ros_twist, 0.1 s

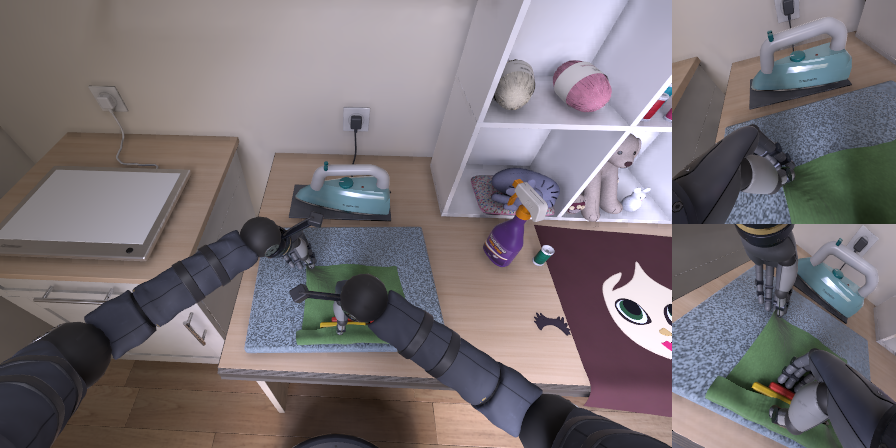R 411 -10 786, -24 11 -97, 97 -3 -24, 33, tips 15 23 125, 21 71 125, 4 71 125, -13 71 122, -27 73 109. L 553 62 795, -15 -38 -91, -96 -14 22, 0, tips 16 -41 125, 22 -52 126, 4 -48 125, -13 -47 122, -28 -49 109. Base. Head 0 50. Camera 127 0 1448, 64 0 -77, 0 -100 0

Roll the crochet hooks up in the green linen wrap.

right_twist: {linear: {x: -0.006, y: 0.000, z: -0.001}, angular: {x: 0.00, y: -0.16, z: 0.00}}
right_gripper: {position: 0.036}
right_thumb: {thumb_x: 0.000, thumb_y: 0.000, thumb_z: 0.000}
right_index: {index_x: 0.000, index_y: 0.000, index_z: 0.000}
right_middle: {middle_x: 0.000, middle_y: 0.000, middle_z: 0.000}
right_ring: {ring_x: 0.000, ring_y: 0.000, ring_z: 0.000}
right_little: {little_x: 0.000, little_y: 0.000, little_z: 0.000}
left_twist: {linear: {x: 0.000, y: 0.000, z: 0.000}, angular: {x: 0.00, y: 0.00, z: 0.00}}
left_gripper: {position: 0.000}
left_thumb: {thumb_x: 0.000, thumb_y: 0.000, thumb_z: 0.000}
left_index: {index_x: 0.000, index_y: 0.000, index_z: 0.000}
left_middle: {middle_x: 0.000, middle_y: 0.000, middle_z: 0.000}
left_ring: {ring_x: 0.000, ring_y: 0.000, ring_z: 0.000}
left_little: {little_x: 0.000, little_y: 0.000, little_z: 0.000}
cmd_vel: {linear: {x: 0.000, y: 0.000}, angular: {z: 0.00}}
head: {pan: 0.00, tilt: 0.00}
